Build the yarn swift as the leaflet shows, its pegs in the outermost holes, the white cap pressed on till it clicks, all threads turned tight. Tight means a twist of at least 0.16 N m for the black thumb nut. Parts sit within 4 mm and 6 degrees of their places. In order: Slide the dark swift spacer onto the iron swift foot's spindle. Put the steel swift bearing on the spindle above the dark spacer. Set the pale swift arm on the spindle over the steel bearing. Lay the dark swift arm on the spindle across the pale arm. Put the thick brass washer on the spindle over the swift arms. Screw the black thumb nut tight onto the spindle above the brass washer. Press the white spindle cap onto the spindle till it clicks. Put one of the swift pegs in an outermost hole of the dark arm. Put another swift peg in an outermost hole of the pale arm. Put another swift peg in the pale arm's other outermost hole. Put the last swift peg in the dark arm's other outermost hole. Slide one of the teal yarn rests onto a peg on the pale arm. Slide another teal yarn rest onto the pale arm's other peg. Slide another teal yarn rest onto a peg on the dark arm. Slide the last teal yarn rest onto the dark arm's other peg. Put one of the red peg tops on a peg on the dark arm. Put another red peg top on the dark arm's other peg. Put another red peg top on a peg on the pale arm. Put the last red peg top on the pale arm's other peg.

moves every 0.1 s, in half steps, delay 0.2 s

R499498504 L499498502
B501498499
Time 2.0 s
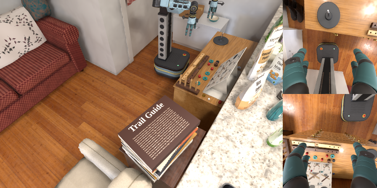C550 R588744632500600500548500588112t519434631i519566631m481566631r481434631e515685657 L653749707500600500452500412112t519566631i519434631m481434631r481566631e674704780

B503493495
L499500502 B506486490
B509478486
R498502495 B512471481
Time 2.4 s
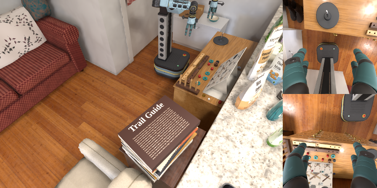C550 R586744630500600500549500587112t519434631i519566631m481566631r481434631e513685655 L652748703500600500451500413112t519566631i519434631m481434631r481566631e674704775

B514465476
B516459473
B518454470
B520449466
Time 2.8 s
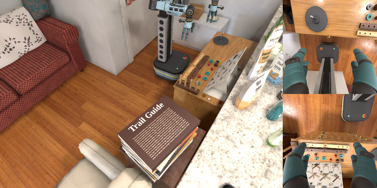C550 R574744612500600500555500583112t519434631i519566631m481566631r481434631e504685643 L646749681500600500445500417112t519566631i519434631m481434631r481566631e672704752

B521445463
B522442462
B523439460
B524438459
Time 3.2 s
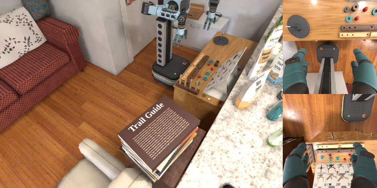C550 R553744587500600500564500577112t519434631i519566631m481566631r481434631e487685625 L632749648500600500436500423112t519566631i519434631m481434631r481566631e666704715

B524438459
B523438459
B523439460
B523441461
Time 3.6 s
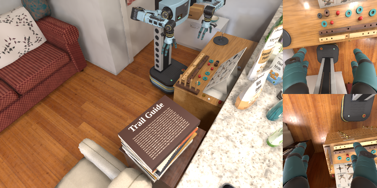C550 R526744562500600500573500568112t519434631i519566631m481566631r481434631e465685608 L612749612500600500427500432112t519566631i519434631m481434631r481566631e654704675

R501498504 B521444463
B520448465
B518453469
B517459472
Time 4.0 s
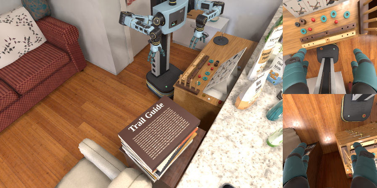C550 R499744542500600500580500559112t519434631i519566631m481566631r481434631e444685595 L590749581500600500420500441112t519566631i519434631m481434631r481566631e640704640

B514464476
B512470480
B509477485
B507484489
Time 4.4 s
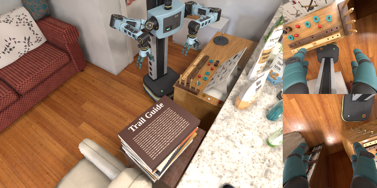C550 R480744530500600500585500553112t519434631i519566631m481566631r481434631e429685587 L574749563500600500415500447112t519566631i519434631m481434631r481566631e628704618

B504491494
hold
hold
hold
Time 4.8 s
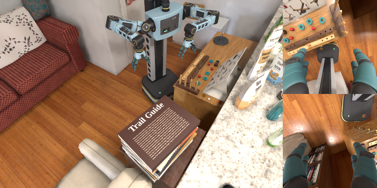C550 R475744527500600500586500551112t519434631i519566631m481566631r481434631e425685585 L569749558500600500414500449112t519566631i519434631m481434631r481566631e624704611

hold
hold
L497500501
L492502506500500506500
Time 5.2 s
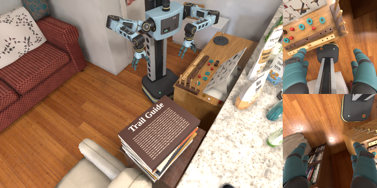C550 R475744527500600500586500551112t519434631i519566631m481566631r481434631e425685585 L569749558500600500414500449112t519566631i519434631m481434631r481566631e624704611

L475508510502500518500
L453514513503500533500e509524503
L430516518506500549500e514532507
L407510522509498565500e518540510
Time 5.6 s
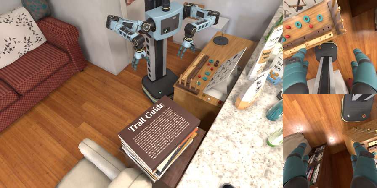C550 R475744528500600500586500551112t519434631i519566631m481566631r481434631e425685585 L565750559491600501415493449112t519566631i519434631m481434631r481566631e624706611

L391496527512492581500e521554514
L381474525515484595500e523564519
L381448519519474607500e527572526
L394420507524462617500e525584532
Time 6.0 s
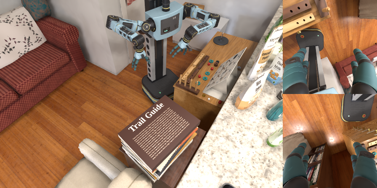C550 R475744527500600500586500551112t519434631i519566631m481566631r481434631e425685585 L545750564448585507428460443112t519566631i519434631m481434631r481566631e628714613

L420396486532448624500e527592544
L461384461542436625500e522598550
L512390430556422624500e519600560
L564420404568412620500e514602569
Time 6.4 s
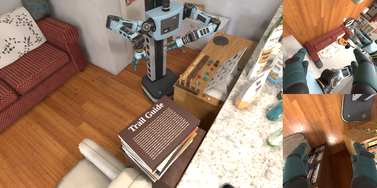C550 R475744527500600500586500551112t519434631i519566631m481566631r481434631e425685585 L528732562404528496486441420112t519566631i519434631m481434631r481566631e632728620

L614470388581404612500e510600578
L653538387596398600500
L673606407609398588500e499588591
L678658442616402575500e495576592
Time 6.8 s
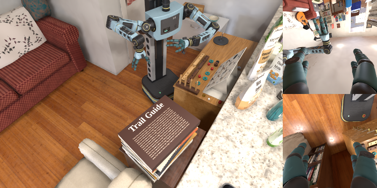C550 R475744527500600500586500551112t519434631i519566631m481566631r481434631e425685585 L544723541421480442559501419112t519566631i519434631m481434631r481566631e636744632

L670684486616410561500e495560585
L655684530615418547500e496544577
L637672570613428536500e499530568
L613658606610438526500e499520561
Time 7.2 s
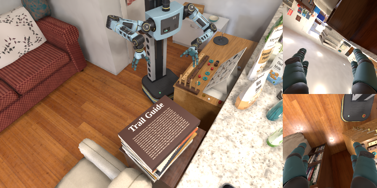C550 R475744527500600500586500551112t519434631i519566631m481566631r481434631e425685585 L576753534469516406575565487112t519566631i519434631m481434631r481566631e636755648

L590646636605448520500e501512556
L569628658601458515500e501508551
L552606671597468509500e500504547
L538580673592476505500e500502540
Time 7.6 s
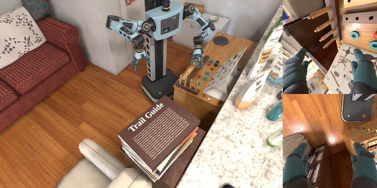C550 R475744527500600500586500551112t519434631i519566631m481566631r481434631e425685585 L595781556493570429559561554112t519566631i519434631m481434631r481566631e637758660

L528556665584482502500e499502534
L520536652574488501500e499500527
L516520633562494499500e498500523
L512510610552496497500e500500517
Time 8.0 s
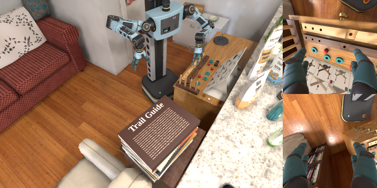C550 R475744527500600500586500551112t519434631i519566631m481566631r481434631e425685585 L601793586498596471549526583112t519566631i519434631m481434631r481566631e637758668

L510504586541498498500e500500511
L507500558528498499500e501500504
L503498533517500500500
hold
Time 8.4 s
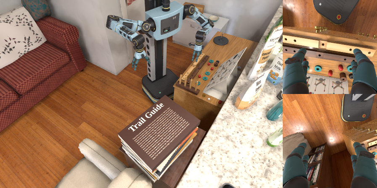C550 R475744528500600500586500551112t519434631i519566631m481566631r481434631e425685585 L604795603500600497548503588112t519566631i519434631m481434631r481566631e637758672

hold
L501500503
hold
hold
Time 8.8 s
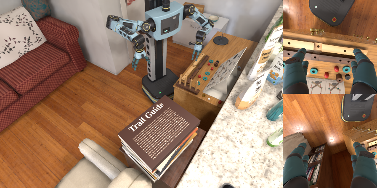C550 R475744527500600500586500551112t519434631i519566631m481566631r481434631e425685585 L604794605500600500548500588112t519566631i519434631m481434631r481566631e637758671

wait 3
L501498504
hold
hold
L499500502
hold
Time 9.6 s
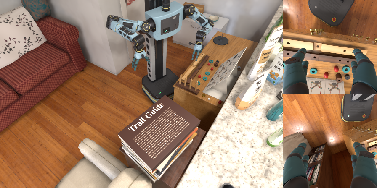C550 R475744527500600500586500551112t519434631i519566631m481566631r481434631e425685585 L604794605500600500548500588112t519566631i519434631m481434631r481566631e637757671

L502500501t500494500i500506500m500506500r500494500
L511498498t500488500i500512500m500512500r500488500
L522498491t500488500i500512500m500512500r500488500e513482498
L541500485t500489500i500511500m500511500r500489500e522470499
L558504480t500489500i500511500m500511500r500489500e523470502
L579508479t500489500i500511500m500511500r500489500
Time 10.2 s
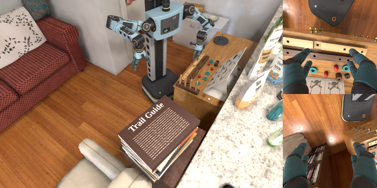C550 R475744527500600500586500551112t519434631i519566631m481566631r481434631e425685585 L608794603500600500548500588089t519552631i519447631m481447631r481553631e639755671

L594510480498500499500t500489500i500511500m500511500r500489500
L605510484t500489500i500511500m500511500r500489500
L610510488t500489500i500511500m500511500r500489500
L613514493t500488500i500511500m500511500r500489500
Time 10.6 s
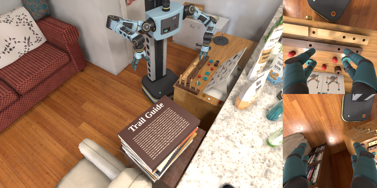C550 R475744527500600500586500551112t519434631i519566631m481566631r481434631e425685585 L623796599499600500548500588062t519538631i519459631m481459631r481540632e643750673

L610520496t500495500i500512500m500512500r500488500
L596526494t500494500i500505500m500505500r500495500
L580530490i500506499m500506499r500494499
L560530487t500493498i500508498m500508498r500492498
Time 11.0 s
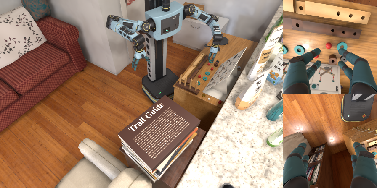C550 R475744528500600500586500551112t519434631i519566631m481566631r481434631e425685585 L643800597499600500548500588040t519528632i519471632m481471632r481528632e644747674

L543526488t500498499i500502499m500502499r500498499
L522516491t500501500i500501500m500501500r500499500
L510506497i500499501m500499501r500501501
hold
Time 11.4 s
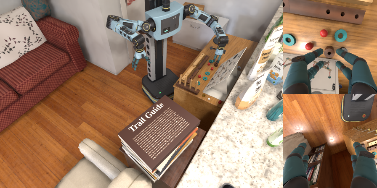C550 R475744527500600500586500551112t519434631i519566631m481566631r481434631e425685585 L652804595499600500548500588032t519524631i519476630m481476630r481524630e644748671

hold
hold
hold
hold
L497516501
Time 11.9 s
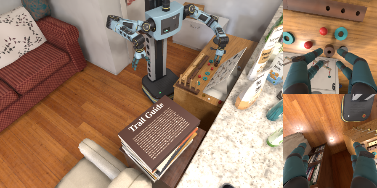C550 R475744528500600500586500551112t519434631i519566631m481566631r481434631e425685585 L652805595500600500548500588034t519525631i519475631m481475631r481525631e644748671

L496532501
L496540501
L497536501
L499532502
L499528502
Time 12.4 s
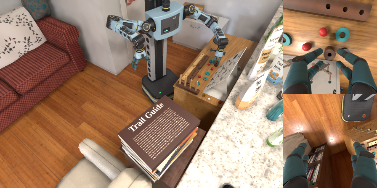C550 R475744528500600500586500551112t519434631i519566631m481566631r481434631e425685585 L652810594500600500548500588034t519525631i519475631m481475631r481525631e643750670

L499518502
hold
hold
hold
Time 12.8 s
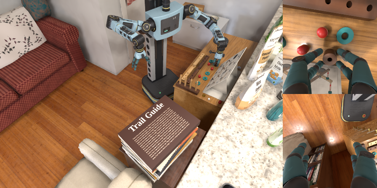C550 R475744528500600500586500551112t519434631i519566631m481566631r481434631e425685585 L652815595500600500548500588034t519525631i519475631m481475631r481525631e642751670

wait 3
Lt500495500i500505500m500505500r500494500
hold
Lt500495500i500506500m500506500r500494500
Lt500495500i500506500m500506500r500494500
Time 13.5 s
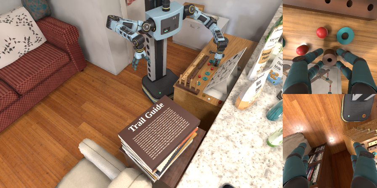C550 R475744528500600500586500551112t519434631i519566631m481566631r481434631e425685585 L652815595500600500548500588027t519522631i519478631m481478631r481521631e642751670

Lt500495500i500505500m500505500r500494500
Lt500495500i500506500m500506500r500494500
Lt500495500i500506500m500506500r500497500
Lt500497499i500506498m500506498r500494498
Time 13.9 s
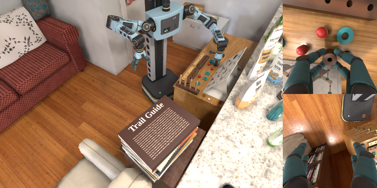C550 R475744528500600500586500551112t519434631i519566631m481566631r481434631e425685585 L652815595500600500548500588016t519516631i519484632m481484632r481515632e642751670

Lt500491496i500515493m500515493r500484493
Lt500486493i500522488m500522488r500476488
L499492502t500486493i500522488m500522488r500476487
L499476502i500521489m500521490r500477488
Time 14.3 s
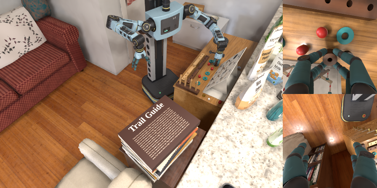C550 R475744528500600500586500551112t519434631i519566631m481566631r481434631e425685585 L652815595500600500548500588011t519514630i519487630m481487630r481513631e642751670

L503460503m500520490r500478489
L506446506500502500500
L515432512500508500500t499488495
L525416519500516500500
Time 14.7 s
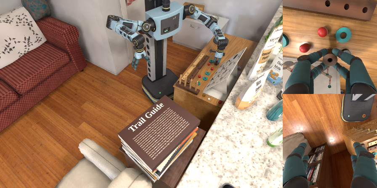C550 R475744528500600500586500551112t519434631i519566631m481566631r481434631e425685585 L652809595500600500548500588008t520512629i519488630m481488630r481512630e643749671

L534402529500522500500
L541392540500526500500
L542386549500528500500
L544386556502528501500
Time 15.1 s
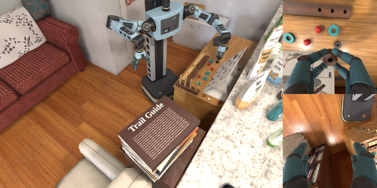C550 R475744527500600500586500551112t519434631i519566631m481566631r481434631e425685585 L658792599501600499558500581008t520512629i519488630m481489630r481512630e647742675

L541390563502528501500
L539392569502530501500
L535396576502530501500
L532400584502528501500
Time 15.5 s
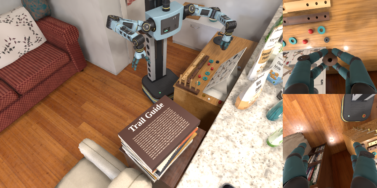C550 R475744528500600500586500551112t519434631i519566631m481566631r481434631e425685585 L666772610501600499572500570008t520512629i519488630m481489630r481512630e649730684

L529408591500528500500
L525414598500528500500
L521424607502530501500e442354579
L518436617502530501500e428374572
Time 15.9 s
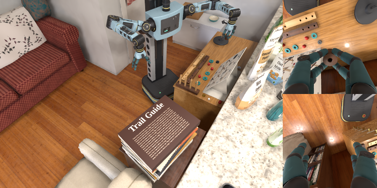C550 R475744528500600500586500551112t519434631i519566631m481566631r481434631e425685585 L672755625501600499583500556008t520512629i519488630m481489630r481512630e646710697

L518454623500528500500e421408567
L518476629500528500500e418434564
L518502629502528501500
L518526628502528501500
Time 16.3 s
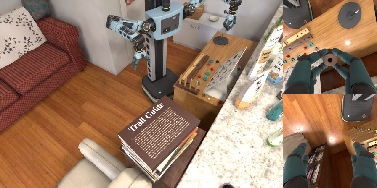C550 R475744528500600500586500551112t519434631i519566631m481566631r481434631e425685585 L675746646501600499592500539008t520512629i519488630m481489630r481512630e633690711

L522550618502528501500
L525568609502528501500
L528584595503528499500
L531594585503528499500
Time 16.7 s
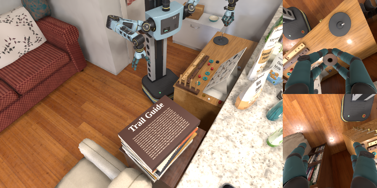C550 R475744528500600500586500551112t519434631i519566631m481566631r481434631e425685585 L680754668500600499597501523008t520512629i519488630m481489630r481512630e623688718

L532598571503526499500
L530594559503524499500
L526580547503518497500
L519562536
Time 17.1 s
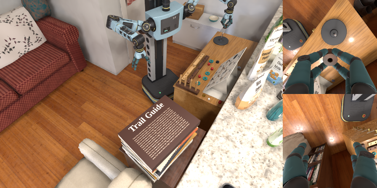C550 R475744528500600500586500551112t519434631i519566631m481566631r481434631e425685585 L685771681499600499600501506008t520512629i519488630m481489630r481512630e624691719

L510540525
L504520512501500498500
hold
hold
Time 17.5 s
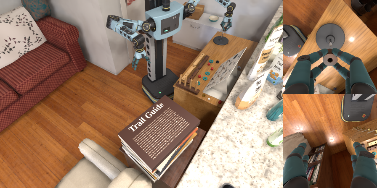C550 R475744528500600500586500551112t519434631i519566631m481566631r481434631e425685585 L688780686500600500600500502008t520512629i519488630m481489630r481512630e626694718

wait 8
L498500499
hold
hold
hold
L497506514
L497514527
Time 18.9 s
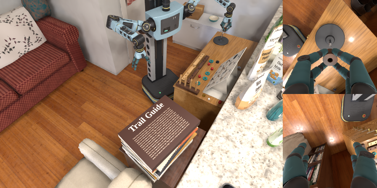C550 R475744528500600500586500551112t519434631i519566631m481566631r481434631e425685585 L688780686500600500600500502008t520512629i519488630m481489630r481512630e626694718

L499518527
L500516519
L499514508
L499512504
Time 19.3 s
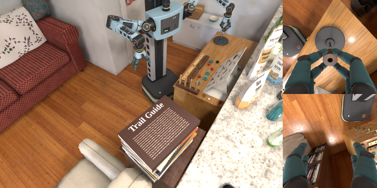C550 R475744528500600500586500551112t519434631i519566631m481566631r481434631e425685585 L688783690500600500600500502008t520512629i519488630m481489630r481512630e626694719

L497512501
L497514501
L498518499
L500526500
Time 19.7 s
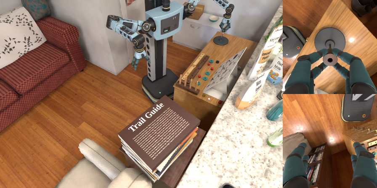C550 R475744528500600500586500551112t519434631i519566631m481566631r481434631e425685585 L688786691500600500600500502008t520512629i519488630m481489630r481512630e626695718

L500540500
L499556502
L500566500
L497570501
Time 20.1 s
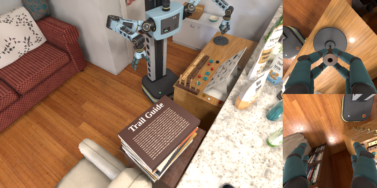C550 R475744528500600500586500551112t519434631i519566631m481566631r481434631e425685585 L688793691500600500600500502008t520512629i519488630m481489630r481512630e629697717

L497562501
L497550501
L497534501
L497520501
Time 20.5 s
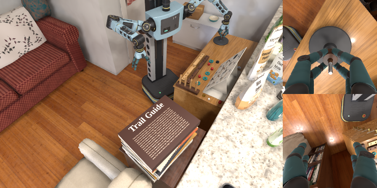C550 R475744528500600500586500551112t519434631i519566631m481566631r481434631e425685585 L688804691500600500600500502008t520512629i519488630m481489630r481512630e633702714

L497510501
hold
hold
hold
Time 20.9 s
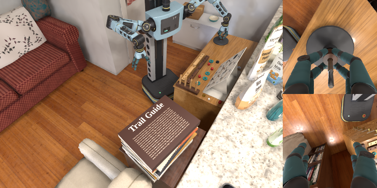C550 R475744528500600500586500551112t519434631i519566631m481566631r481434631e425685585 L688807691500600500600500502008t520512629i519488630m481489630r481512630e634703713

Lt499491497i500517492m500516492r500481491
Lt499500499i500505497m500504497r500494496
Lt499511502i500490501m500490501r500509500
Lt499514502i500485502m500485502r500514501
Lt499514502i500484502m500484502r500515501
L500498500t499507501i500491501m500490501
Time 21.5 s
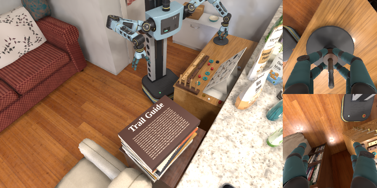C550 R475744528500600500586500551112t519434631i519566631m481566631r481434631e425685585 L688807691500600500600500502018t520518630i519484630m481484630r481517630e634703713

Lt499502500i500497500m500496500r500504500
Lr500501500
Lr500499500
hold
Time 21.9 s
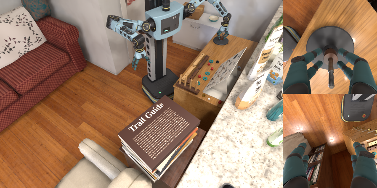C550 R475744528500600500586500551112t519434631i519566631m481566631r481434631e425685585 L688807691500600500600500502039t518527631i519473631m481472631r481528631e634703713

hold
L499474502t500499500i500501500m500501500r500499500
L500446500
L499414496
L500394489
L504382476
